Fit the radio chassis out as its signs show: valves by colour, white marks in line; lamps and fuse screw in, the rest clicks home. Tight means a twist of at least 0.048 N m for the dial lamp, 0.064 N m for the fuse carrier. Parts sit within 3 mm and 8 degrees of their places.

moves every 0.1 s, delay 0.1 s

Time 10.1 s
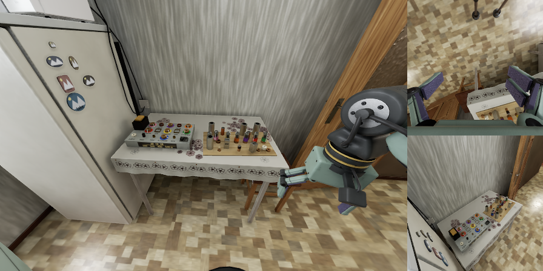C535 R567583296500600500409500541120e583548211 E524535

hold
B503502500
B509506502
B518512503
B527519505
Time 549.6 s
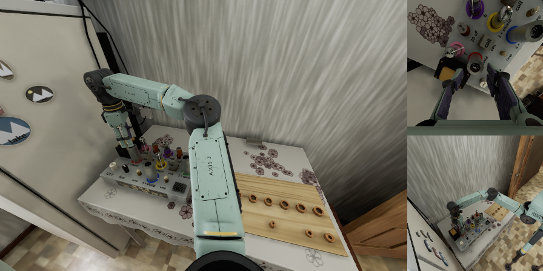C538 R418593366500600501523500403050e499547328 E520538

R507490507500495500500
R513500514501490500500
R520508521501486500500
R524510524501484499500
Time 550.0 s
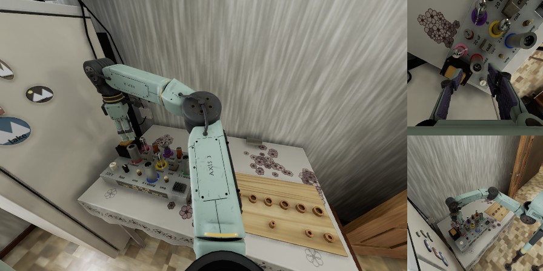C538 R421588369500600501530501405053e500545328 E520538

R527510525502482499500
R529510525502481499500
R531510525502481498500
R531510525501481498500
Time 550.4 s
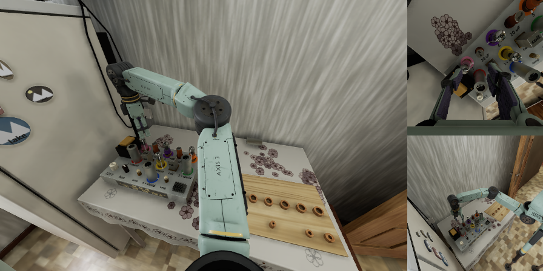C538 R433592379501600503554502416053e507548329 E520538

R531510523501482498500
R533510522502481498500
R534510521502481498500
R534509520501481497500
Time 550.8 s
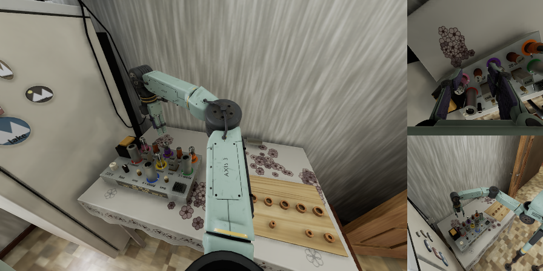C538 R447597389503600506575502434053e514551330 E520538

R535509520501481497500
R535509519501482497500
R537509517501482497500
R537509516501482496500
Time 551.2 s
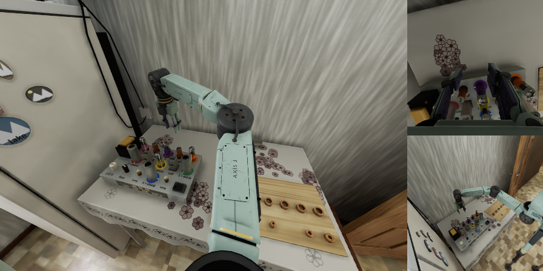C538 R462601398505600508591499458053e522554330 E520538

R538509516500481496500
R538509515500481496500
R540509513500482496500
R540509512500482496500
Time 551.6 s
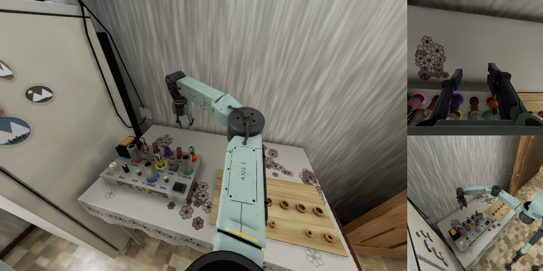C538 R479605405507599510599494485053e530556329 E520538

R540509511499481496500
R541509510499481495500
R542508509499482495500
R541507508499482495500
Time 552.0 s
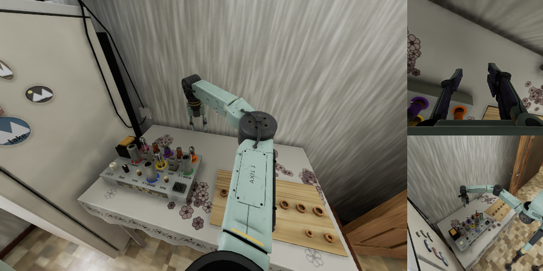C538 R497609410511599511598488513053e538558326 E520538

R542508507499482495500
R542509505499482495500
R542508503498482495500
R543508503497481494500
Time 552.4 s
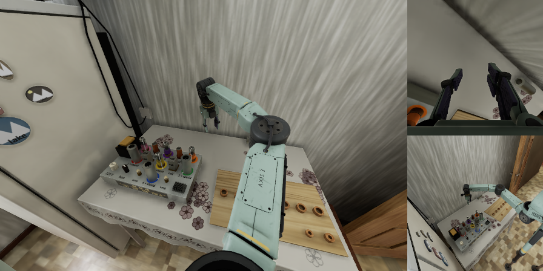C538 R515612412514598513590482539053e546560323 E520538

R542507502497482494500
R543507500497482495500
R544507499497482495500
R543507498497482494500
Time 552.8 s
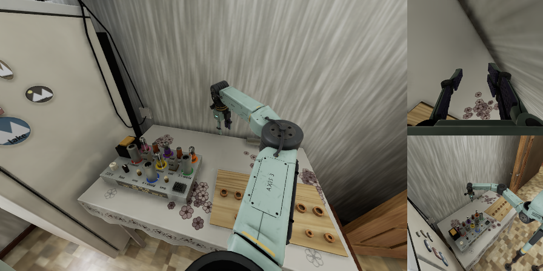C538 R534616413519597513574477563053e553562320 E520538

R542507497496482494500
R543507495496482494500
R543507494496483495500
R543507493495483495500
